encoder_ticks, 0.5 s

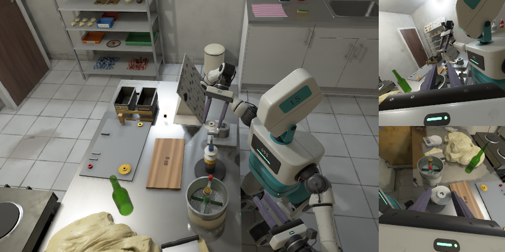R joints 123 68 -52 122 -58 97 31, 322 -203 313, 55 43 -72, 63 -77 1, 65. L joints 50 57 0 97 -33 89 -46, 361 230 328, -5 -100 -7, -98 6 -18, 32. Torso joints 197. Base. Camera 781 549 1210, -29 -63 -72, -90 44 -3
3448,2823,1460,3432,1384,3155,2406,65,2616,2702,2050,3157,1677,3058,1523,32,197,0,0,2048

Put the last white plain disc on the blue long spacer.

3463,2819,1454,3445,1411,3137,2414,56,2612,2702,2052,3159,1677,3058,1521,32,199,0,0,2048
